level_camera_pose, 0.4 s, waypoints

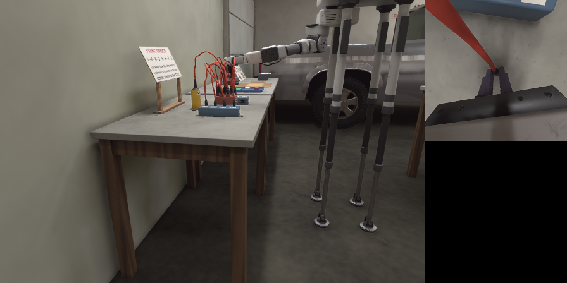R 109 271 1823, 0 99 -15, -100 -1 -10, 14. Base. Camera 1102, -1 31 95, 100 3 0
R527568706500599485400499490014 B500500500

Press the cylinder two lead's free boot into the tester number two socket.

R531559700499597477400499499000
